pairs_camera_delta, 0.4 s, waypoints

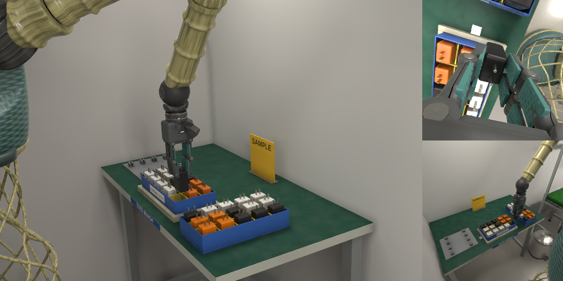R -92 82 1482, 5 96 29, -87 18 -45, 29. Base. Camera 674, -5 -95 -29

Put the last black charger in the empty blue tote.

position x=-16 y=+11 z=+38 rotation rx=+0.5 ry=+0.1 rz=+0.2 grip=-11 | base forward=+0 left=+0 turn_left=+0.0
